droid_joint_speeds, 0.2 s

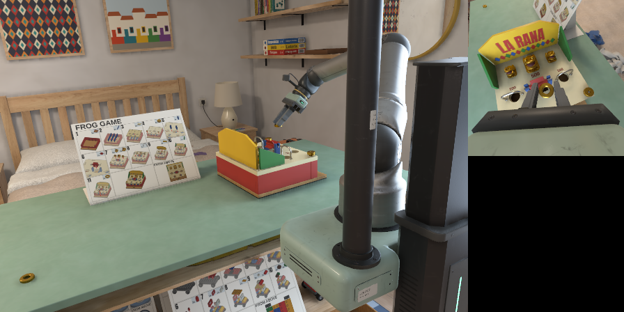R joints 59 56 58 78 -1 66 -91, 626 -129 209, 18 67 -72, 97 -25 0, 31. Torso joints 507. Base. Camera -521 612 502, 86 -41 -29, -45 -89 -7

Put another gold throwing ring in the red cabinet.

[0.06, 0.40, -0.17, -0.40, -0.18, 0.30, -0.43, 0.83, 0.000, 0.000, 0.000, 0.00]
